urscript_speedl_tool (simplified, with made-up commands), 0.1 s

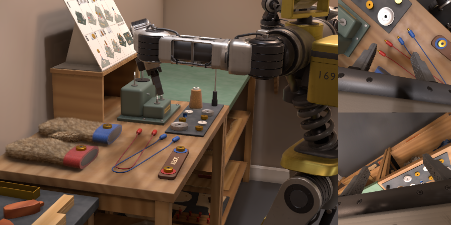R 360 410 1983, 0 100 0, -57 0 -82, 110. L -30 464 1822, 25 94 25, 21 20 -96, 71. Base. Camera 1453, 1 29 96, 100 -2 0

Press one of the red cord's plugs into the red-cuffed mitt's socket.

right: speedl(in_tool([0.000, 0.000, 0.000, 0.00, 0.00, 0.00]), a=5)
right: rq_move(0)
left: speedl(in_tool([-0.073, -0.051, 0.074, 0.36, 0.21, -0.97]), a=5)
left: rq_move(98)
set_base([0.000, 0.000, 0.00])
